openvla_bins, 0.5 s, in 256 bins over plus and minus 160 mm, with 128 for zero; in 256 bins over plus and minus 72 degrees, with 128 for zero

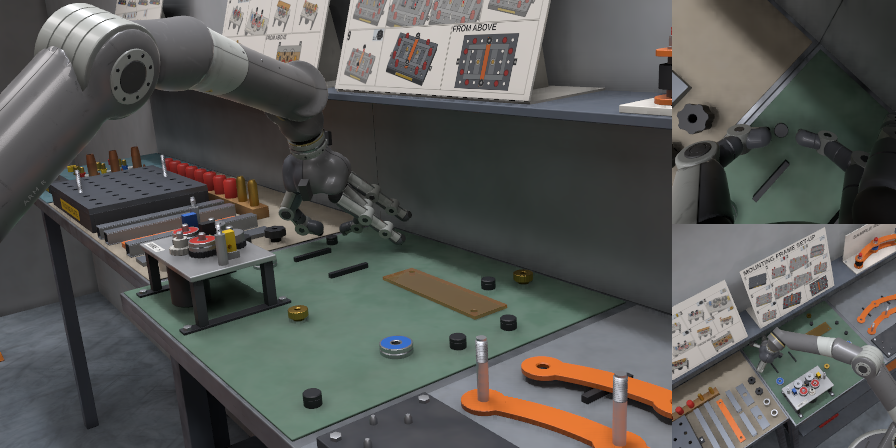R -6 14 1298, 21 76 61, 95 -1 -32, 29, tips 0 -27 158, 30 125 157, 0 25 160, -30 125 157. Base. Camera 388, -9 -96 -27

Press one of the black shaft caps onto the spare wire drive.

129 133 132 128 128 128 41 128 129 127 128 128 128 128 127 128 128 128 128 128 128 128
